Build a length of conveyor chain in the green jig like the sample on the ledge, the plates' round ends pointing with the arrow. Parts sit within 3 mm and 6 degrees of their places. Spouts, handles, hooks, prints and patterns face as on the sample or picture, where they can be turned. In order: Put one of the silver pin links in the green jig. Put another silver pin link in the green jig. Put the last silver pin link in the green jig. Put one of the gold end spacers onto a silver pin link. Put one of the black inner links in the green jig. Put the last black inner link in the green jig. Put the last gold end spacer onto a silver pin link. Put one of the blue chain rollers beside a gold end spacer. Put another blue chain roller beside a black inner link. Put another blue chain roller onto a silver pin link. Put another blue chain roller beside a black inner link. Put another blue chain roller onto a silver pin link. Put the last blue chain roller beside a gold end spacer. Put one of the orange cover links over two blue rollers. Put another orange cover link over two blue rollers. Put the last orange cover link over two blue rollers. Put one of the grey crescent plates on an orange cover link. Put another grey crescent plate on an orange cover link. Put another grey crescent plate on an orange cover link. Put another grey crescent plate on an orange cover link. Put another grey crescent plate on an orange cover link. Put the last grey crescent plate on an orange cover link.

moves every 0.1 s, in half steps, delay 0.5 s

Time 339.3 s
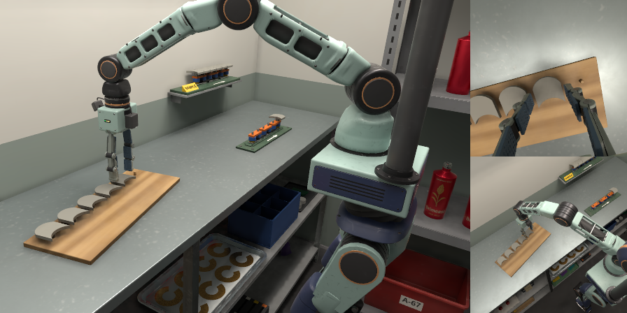C523 R429615501500600500531500595061e506503485

R502514501
R500514500
R500514500
R500512500
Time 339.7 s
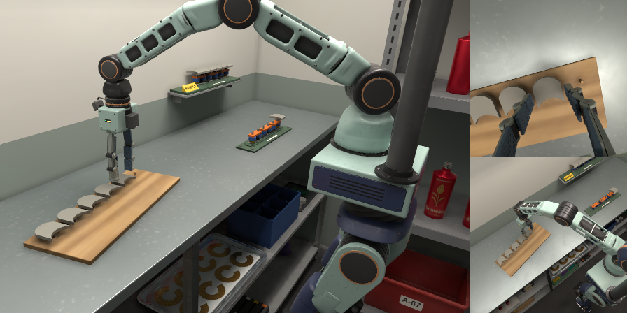C523 R430615501500600500531500595061e506503485

hold
R500502500500500500483
R498500499
R500500497
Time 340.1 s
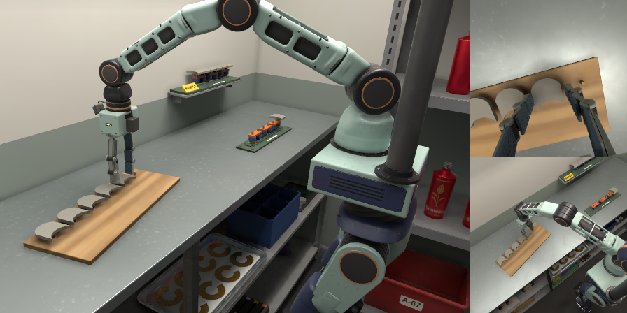C523 R430618501500600500531500595061e505504485

hold
hold
hold
R500492500
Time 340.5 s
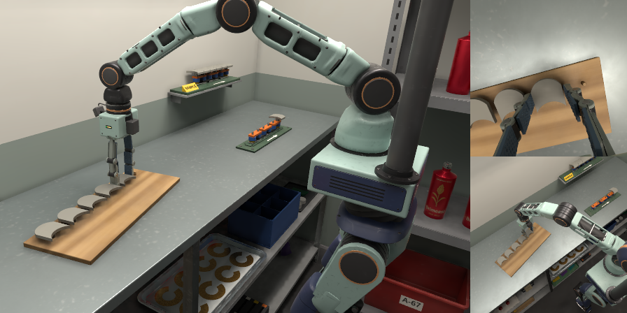C523 R430619501500600500531500595056e505505485

R500480500
R500468500
R502458501
R509440510500502500500
R522426526500506500500
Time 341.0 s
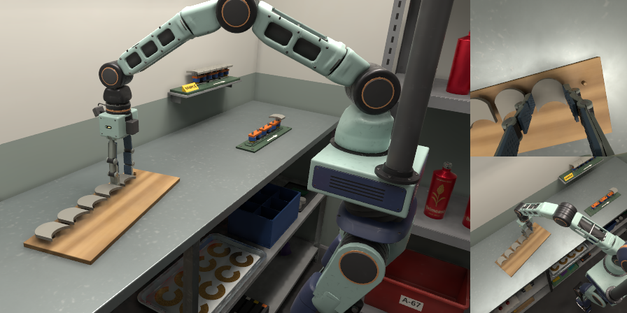C523 R430619501500600500531500595055e505505485

R543436549498512499500
R562460570500518497500
R575482585500526497500
R581494591500532500500
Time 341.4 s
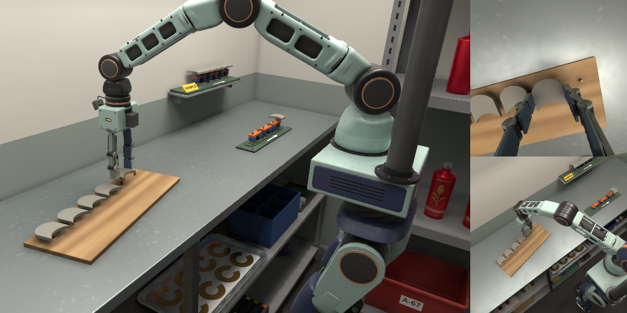C523 R430613501500600500531500595055e507501485

R585500594500536500500
R584500593500540500500
R582500592500542497500e525480523
R582500592500542497500
